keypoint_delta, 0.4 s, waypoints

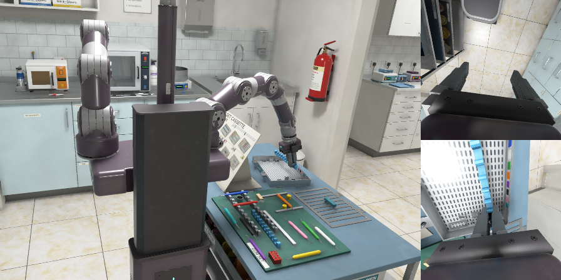R 443 697 1550, 26 97 2, 92 -25 29, 11. L -420 577 1380, 0 100 0, -93 0 -37, 94. Base. Camera 776, 2 36 93, 100 -7 0

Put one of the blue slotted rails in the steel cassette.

R497525503512497507492502496 L500500500499500500499500500
